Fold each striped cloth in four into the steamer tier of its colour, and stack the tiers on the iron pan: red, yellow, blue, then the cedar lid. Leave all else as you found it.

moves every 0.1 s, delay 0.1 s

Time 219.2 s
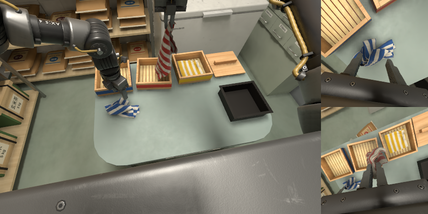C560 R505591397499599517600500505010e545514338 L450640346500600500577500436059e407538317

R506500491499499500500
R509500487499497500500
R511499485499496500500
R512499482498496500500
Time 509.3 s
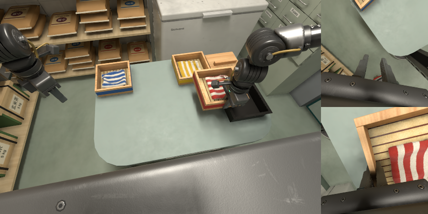C560 R571640331500600500484500599010e624541319 L409607320501600500577500437031e363517285

R538500495501499500500
R537500495
R535501496501499499500
R532501496
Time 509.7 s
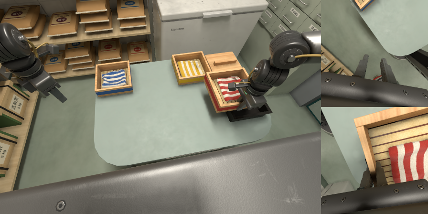C560 R585640329500600500483500599010e635543307 L409607320501600500577500437031e363517285

R529501497
R526500497501500500500
R523500498
R519500499
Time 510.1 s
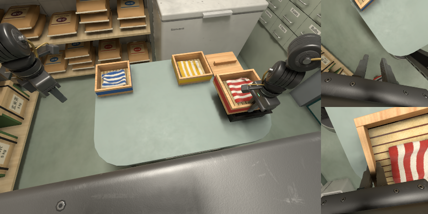C560 R596641327501600500482500598010e641544297 L409607320501600500577500437031e363517285

R516501500
R512502500
R509502501
R507503501
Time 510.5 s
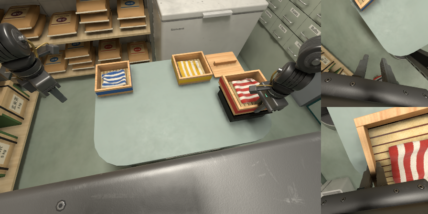C560 R602642327501600500482500598010e644545294 L409607320501600500577500437031e363517285

R506504501
R506505500
R506505500
R505504500
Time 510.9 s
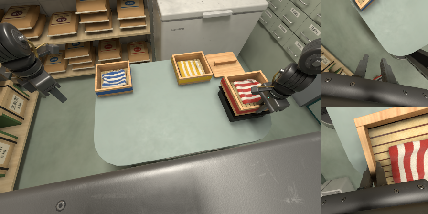C560 R604644328501600500482500598010e644546293 L409607320501600500577500437031e363517285

R504503501
R503503501
R502502500
R501501500
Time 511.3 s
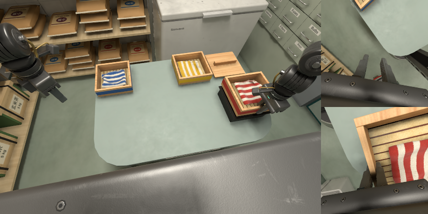C560 R606646328501600500482500598010e644547292 L409607320501600500577500437031e363517285

hold
hold
R499499500501499501500
hold
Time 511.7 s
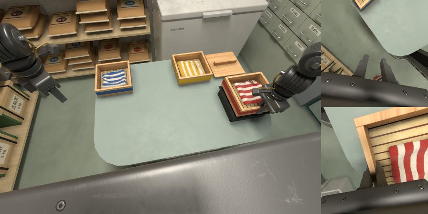C560 R606646328501600500482500598010e644547292 L409607320501600500577500437031e363517285

hold
R500498500
R500499500
R500501499
R500503499
R500504500501501500500
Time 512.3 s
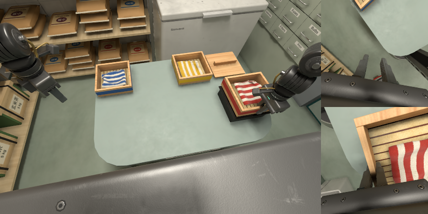C560 R606647328500600500481500598010e645547292 L409607320501600500577500437031e363517285

R500503501
R500503500
R500502500
R500502500
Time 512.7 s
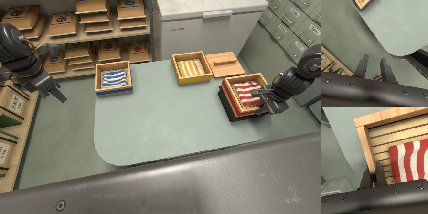C560 R606648328500600500482500598010e644548292 L409607320501600500577500437031e363517285

R499502500
R499502500
R499502500
R500502500
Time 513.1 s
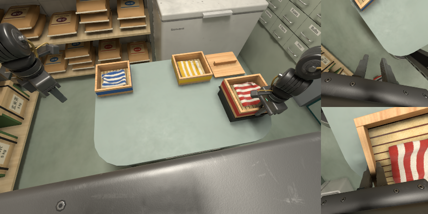C560 R606650328500600500482500598010e644548293 L409607320501600500577500437031e363517285

R500499500
hold
hold
R500498500
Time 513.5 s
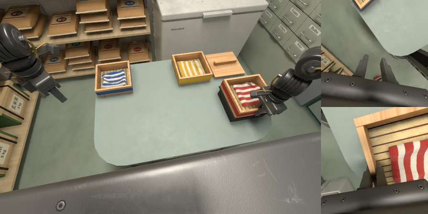C560 R606650328500600500482500598010e644548293 L409607320501600500577500437031e363517285

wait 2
R500499500
R500500500
R500501500
hold
R500500500
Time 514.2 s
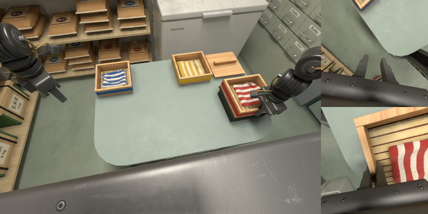C560 R606650328500600500482500598010e644548293 L409607320501600500577500437031e363517285

hold
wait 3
R500500500
hold
R500500500
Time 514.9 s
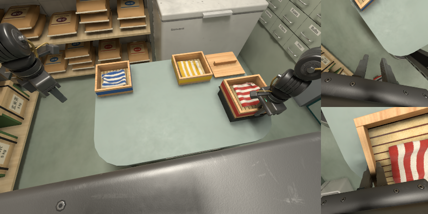C560 R606651328500600500482500598010e644548293 L409607320501600500577500437031e363517285

R500500500
R500501500
hold
R500501500
Re500505499
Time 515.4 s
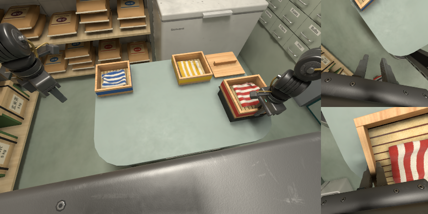C560 R606651328500600500482500598010e644548293 L409607321501600501577500437031e364517285

hold
hold
hold
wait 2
R500502500500500500510
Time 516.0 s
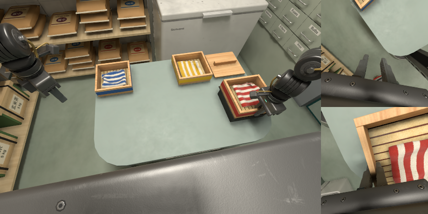C560 R606651328500600500482500598010e644549293 L409607321501600501577500437031e363517285

R500501500500500500518
R500500500
R500498500
hold
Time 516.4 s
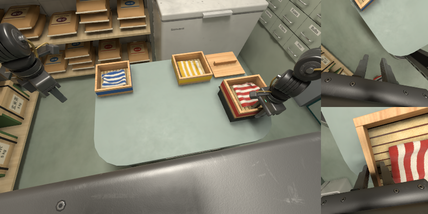C560 R606651328500600500482500598028e644549293 L409607320501600500577500437031e363517285

R500498499
R500495499
R500491500
R500485500
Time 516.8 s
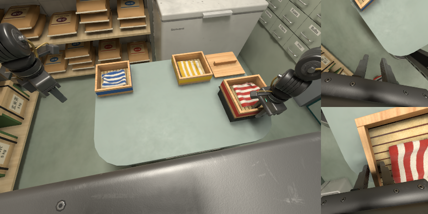C560 R606649328500600500482500598028e644548292 L409607320501600500577500437031e363517285

R500480500
R500475500
R499473500
R499474500
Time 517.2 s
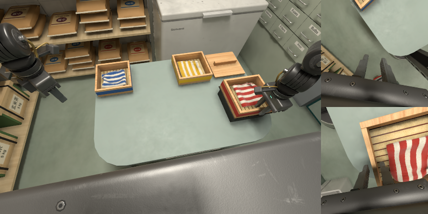C560 R606641328500600501482499598028e646546290 L409607321501600500577500437031e363517285

R499479500
R498485503
R494491505
R488494510
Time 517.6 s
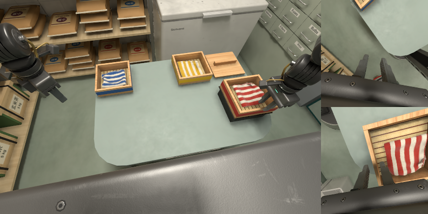C560 R606634328500600500482500598028e646545289 L409607321501600501577500437031e363517285

R482495514
R477495519
R474496522
R471496525
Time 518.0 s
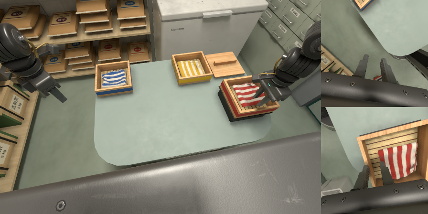C560 R597632335500600500482500598028e641543299 L409607320501600501577500437031e363517285

R470497527
R468497529500499500500
R469498528
R470498528
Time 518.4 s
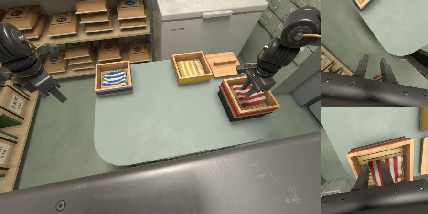C560 R586631345500600500481500598028e631542312 L409607320501600501577500437031e363517285

R472499526
R473501526e471493527
R474502526e469489526
R474504528e466491526
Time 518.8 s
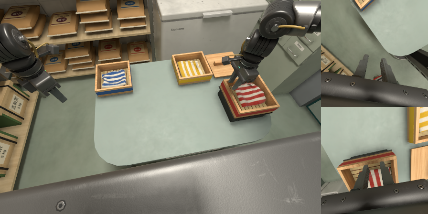C560 R575632356500600500481500598028e620540323 L409607321501600501577500437031e363517285

R473505529
R472507530
R472508531
R472509531
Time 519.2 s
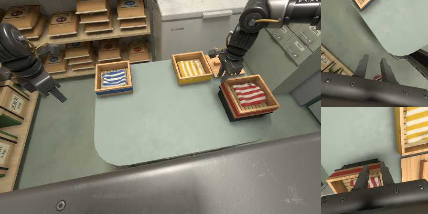C560 R565634367500600500481500598028e607540332 L409607320501600501577500437031e364517285

R473510530
R474510529
R475510528
R478509525
